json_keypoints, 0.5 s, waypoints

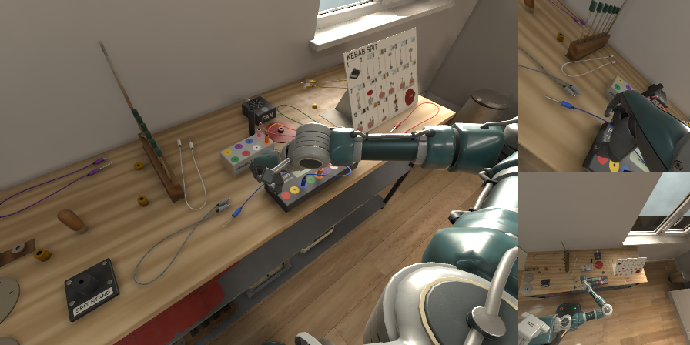R 448 -258 88, -4 4 -100, 98 22 -3, 15, tips 17 26 106, 17 68 108, 7 44 74, -10 40 66, -22 39 59. Base. Camera 119 -44 597, 57 -33 -76, -51 -86 0
{"arm": {"points": [452.6, -262.3, 207.6, 431.0, -261.4, 88.3, 465.2, -253.8, 87.3], "thumb": [16.7, 25.8, 106.4], "index": [17.3, 68.0, 107.8], "middle": [6.5, 43.6, 73.8], "ring": [-9.9, 40.1, 65.7], "little": [-21.7, 39.4, 59.4]}, "base": [0.0, 0.0, 0.000]}

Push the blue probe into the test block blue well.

{"arm": {"points": [478.4, -265.8, 137.4, 437.4, -215.0, 35.2, 470.6, -202.6, 34.2], "thumb": [16.7, 25.7, 106.4], "index": [17.4, 68.5, 108.0], "middle": [6.5, 43.9, 73.5], "ring": [-9.9, 40.1, 65.2], "little": [-21.1, 39.3, 58.6]}, "base": [0.0, 0.1, 0.000]}
